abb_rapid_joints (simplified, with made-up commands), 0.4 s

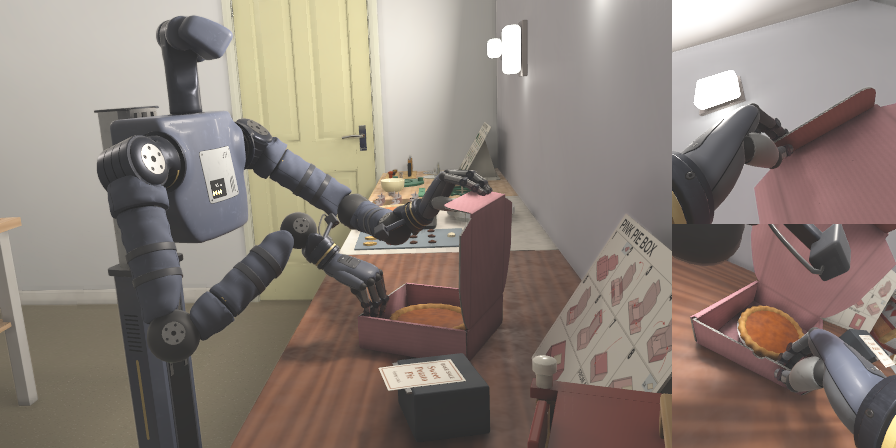R joints 19 19 -42 123 -2 -88 57, 483 -59 858, 16 19 -97, 98 -13 14, 0, tips 16 41 124, 22 53 125, 4 53 125, -13 52 122, -27 52 109. L joints 50 21 -65 89 -76 -48 114, 689 10 1079, 96 -25 -10, -10 2 -99, 0, tips 15 -41 123, 21 -54 125, 4 -54 125, -13 -53 123, -27 -54 109. Torso joints 675. Base. Camera 873 -1203 1298, -36 91 -21, 93 36 -7
T_ROB_R: MoveAbsJ [18.9,18.8,-42.0,123.3,-2.3,-87.8,57.4], v10, fine, tool0;
T_ROB_R: g_MoveTo 0.0;
T_ROB_R: Set_thumb [15.7,40.5,124.0];
T_ROB_R: Set_index [22.3,53.1,125.3];
T_ROB_R: Set_middle [4.3,52.7,125.1];
T_ROB_R: Set_ring [-12.6,51.8,122.2];
T_ROB_R: Set_little [-27.1,52.1,109.4];
T_ROB_L: MoveAbsJ [49.6,21.2,-65.2,88.6,-75.7,-47.7,114.2], v10, fine, tool0;
T_ROB_L: g_MoveTo 0.0;
T_ROB_L: Set_thumb [15.5,-41.3,123.4];
T_ROB_L: Set_index [21.2,-53.6,125.0];
T_ROB_L: Set_middle [3.9,-53.7,125.4];
T_ROB_L: Set_ring [-13.1,-53.3,122.5];
T_ROB_L: Set_little [-27.2,-54.0,109.4];
Set_torso [675.1];
Set_base [0.0,0.0,0.0];

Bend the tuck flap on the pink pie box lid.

T_ROB_R: MoveAbsJ [18.7,18.8,-42.0,123.5,-2.5,-88.2,57.7], v10, fine, tool0;
T_ROB_R: Set_thumb [18.7,67.1,111.5];
T_ROB_R: Set_index [20.1,39.8,119.2];
T_ROB_R: Set_middle [4.6,46.0,122.0];
T_ROB_R: Set_ring [-11.7,46.0,119.7];
T_ROB_R: Set_little [-26.4,50.0,108.8];
T_ROB_L: MoveAbsJ [49.5,17.9,-69.2,76.5,-95.0,-56.5,132.2], v150, fine, tool0;
T_ROB_L: Set_thumb [17.5,-65.3,112.5];
T_ROB_L: Set_index [20.0,-40.4,119.3];
T_ROB_L: Set_middle [4.1,-46.4,121.5];
T_ROB_L: Set_ring [-11.5,-45.9,119.1];
T_ROB_L: Set_little [-25.5,-50.7,108.2];
Set_base [-0.1,0.0,0.0];
